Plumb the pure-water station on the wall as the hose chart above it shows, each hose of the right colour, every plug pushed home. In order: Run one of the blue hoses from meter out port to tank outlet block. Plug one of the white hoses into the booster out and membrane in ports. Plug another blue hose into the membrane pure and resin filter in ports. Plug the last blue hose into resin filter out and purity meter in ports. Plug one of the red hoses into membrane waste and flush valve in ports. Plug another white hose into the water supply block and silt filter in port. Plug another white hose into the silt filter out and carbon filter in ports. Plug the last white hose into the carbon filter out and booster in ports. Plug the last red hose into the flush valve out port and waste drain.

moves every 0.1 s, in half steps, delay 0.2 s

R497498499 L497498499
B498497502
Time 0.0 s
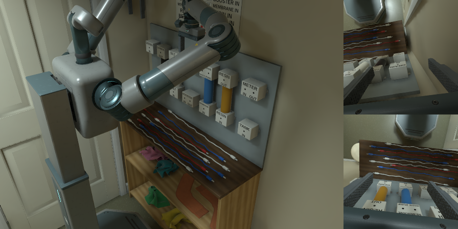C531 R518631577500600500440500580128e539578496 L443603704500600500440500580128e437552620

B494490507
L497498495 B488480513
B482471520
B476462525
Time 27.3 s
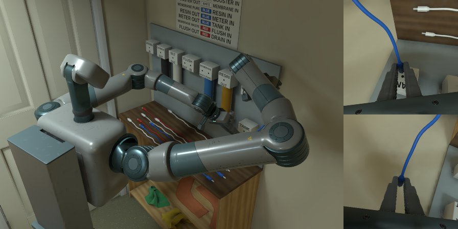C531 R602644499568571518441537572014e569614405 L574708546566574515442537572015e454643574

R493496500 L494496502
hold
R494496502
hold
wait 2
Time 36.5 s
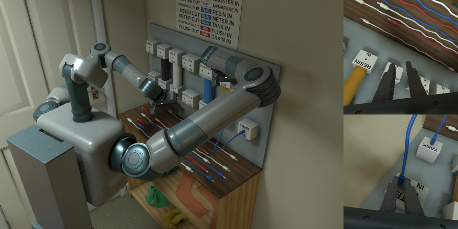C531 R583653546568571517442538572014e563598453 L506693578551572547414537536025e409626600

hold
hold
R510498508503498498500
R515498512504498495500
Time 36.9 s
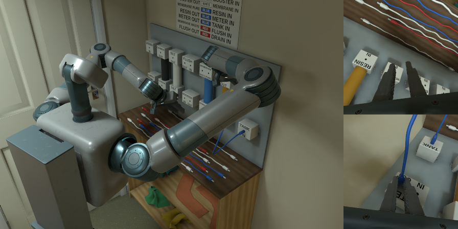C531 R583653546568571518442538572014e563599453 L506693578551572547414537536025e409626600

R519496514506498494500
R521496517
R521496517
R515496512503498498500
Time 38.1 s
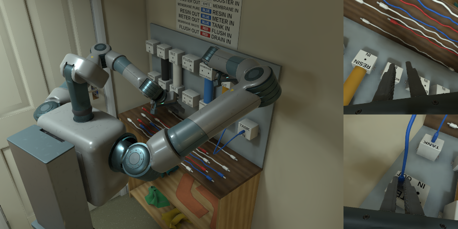C531 R584653547569570519442538572014e563598453 L506694578551572546414537536025e409626600

R500496500500500500510
hold
hold
hold
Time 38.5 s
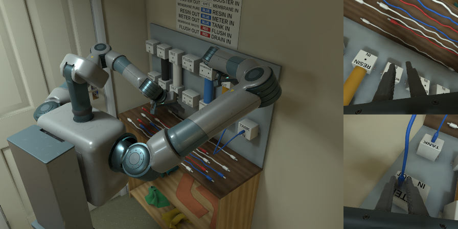C531 R585653547569570519441538572024e563598453 L506694578551572546414537536025e409626600

R497496499
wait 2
R490488499
R482478498500500500497 L497498499500500500497
R461466492 L493502504500502500500
R439462483503500501494 L489508512503504501493
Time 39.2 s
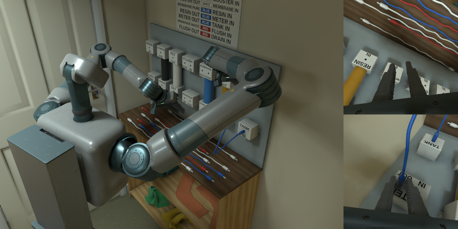C531 R584652547568570519441538572022e563598453 L506694578551572546414537536023e409626600

R412466467505500504500 L481518522506506501500
R389476450506500506494 L476526532509510503494
R374484439507500507500e480468477 L471532540510512505500e460516516
R367492434508500509492e477464479 L471534543512514504493
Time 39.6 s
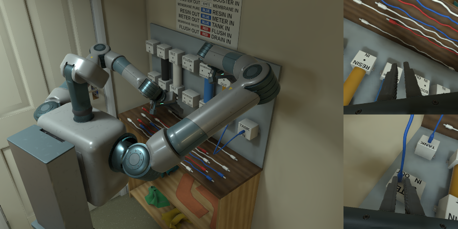C531 R575647544568571521441536572008e560594451 L505695580552572547415536538007e406627602

R368502436508500509500 L471536547513514506500
R375516443508500509500 L474540548513514506500
R395544463508502509500 L482544557513512506500
R419574486508502509500 L493548562512512504500
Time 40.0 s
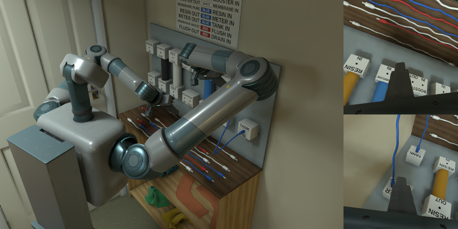C531 R554646534565572524439530574000e557588447 L501701587553570547417531547000e399630604

R442608509505502508500e504522564 L503552570512512504500
R456628524505500508500e509538580 L510556574512512504500
R464640533505500508500e513550589 L514556577512512504500
R465642535508500509500e516562594 L516556576510512505500
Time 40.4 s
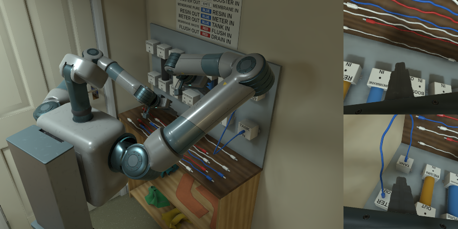C531 R542658532562573527439524575000e556590456 L500709597554569548420525555000e394636606

R468644535508500509500e514574598 L516554576511512502500
R469644537510500508500e514582598 L516556576511512502500
R469646537508498509500e510592596 L516556576512512504500
R467644538508498509500 L516558576512512504500
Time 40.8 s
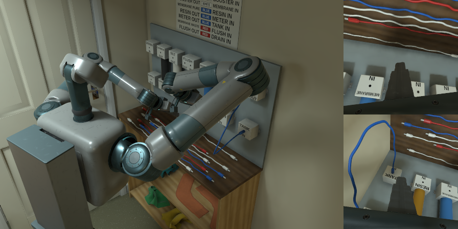C531 R537681538560575530438519577000e558600471 L503718610556567549423519561000e392642608

R467644538508498509500 L516556576512512504500
R469644537509500506500 L516556576512512504500
R469644537509500506500 L516556576512512504500
R469644537509500506500e494618575 L517556575512512504500
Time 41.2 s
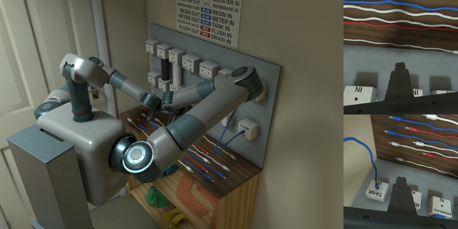C531 R532704544556576533438513577000e559616486 L506728623557565549427513567000e393648608

R469642537510498508500e489618564 L517558575512512504500
R472638537510498508500 L518556572511512502500
R487626542509498506500 L516550566509512503500e512554497
R507606551506500506500 L515542557509510503500
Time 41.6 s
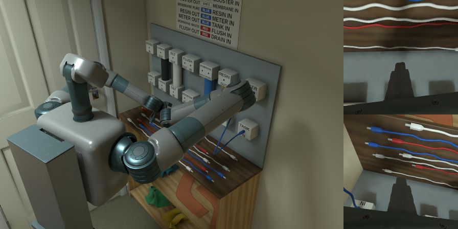C531 R528728551554576536438507578000e557635498 L509738635559564550432507573000e395654608

R538576561505500504500 L516532542
R563550571 L516524528506504501500
R586528578504498502500 L516516518
R598518582 L518512512503502501500
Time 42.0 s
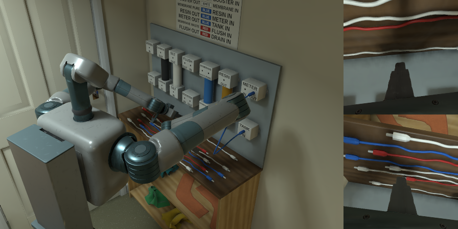C531 R529744560552576539438503578000e557646501 L511745644560563549435503576000e397661607

R605510584 L517510511503502501500
R606508586e508504490 L517510511
R602506584503500501500e504506495 L514510510
R596504578504500502500e502512499 L514510510502502499500
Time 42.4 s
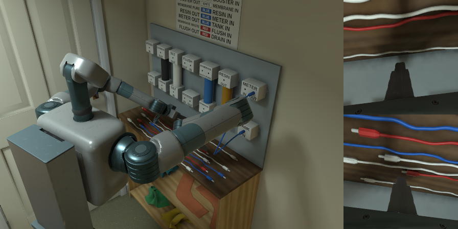C531 R544749573551576539437502578000e560648498 L514747647561562549436501577000e400663606

R579502563e498510504 L512506507
R559500547e498510504 L508504505
R535498528
L500500500501500502500
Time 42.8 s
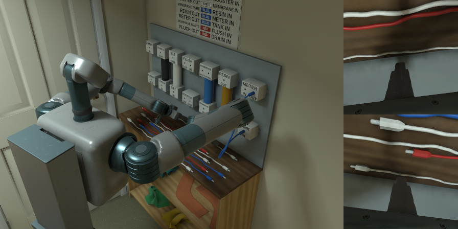C531 R559750585550577540437501578000e560649498 L517749649561562549437501578000e402664606

hold
hold
hold
hold
